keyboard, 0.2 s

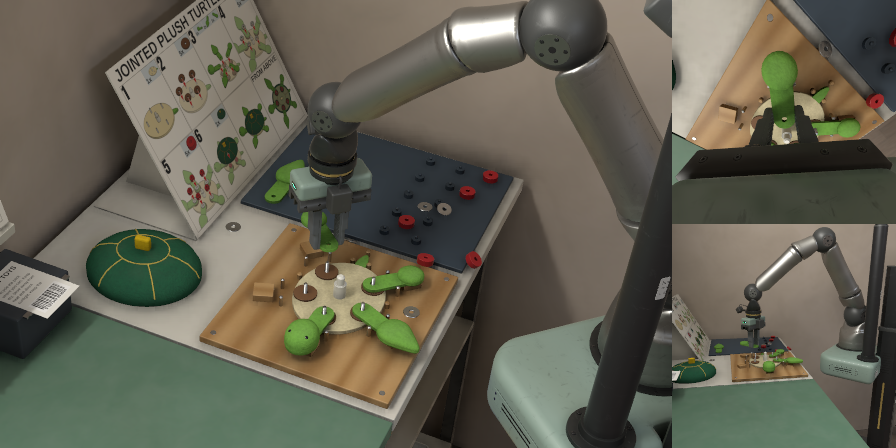R 53 1034 1317, 1 100 0, 93 -1 36, 27. Base. Camera 1104, 4 61 79, 100 -6 0

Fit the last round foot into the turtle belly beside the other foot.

> f3 s1 x27
